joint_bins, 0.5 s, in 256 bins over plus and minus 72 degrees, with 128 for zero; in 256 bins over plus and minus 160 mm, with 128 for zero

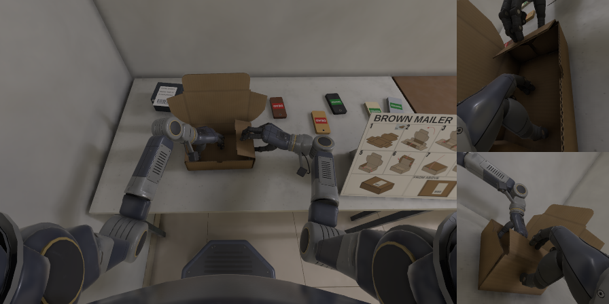R joints 13 17 2 63 85 -86 -100, 495 -80 78, 23 71 -67, 21 63 74, 59, tips 15 10 124, 24 84 126, 6 84 125, -10 40 66, -21 39 59. L joints 19 21 -33 78 39 -69 -49, 499 70 16, 1 -1 -100, -52 85 -1, 80, tips 14 2 124, 24 -94 126, 6 -92 125, -10 -41 64, -21 -39 58. Torso joints 617. Base. Head 0 59. Camera 98 -1 682, 51 0 -86, 0 -100 0

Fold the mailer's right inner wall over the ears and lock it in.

128 158 121 85 125 104 113 113 128 134 128 127 127 128 128 125 128 128 128 126 128 128 126 128 128 128 128 128 128 128 210 128 128 128 128 128 128 128 128 128 128 128 128 128 128 128 128 128 128 128 128 128
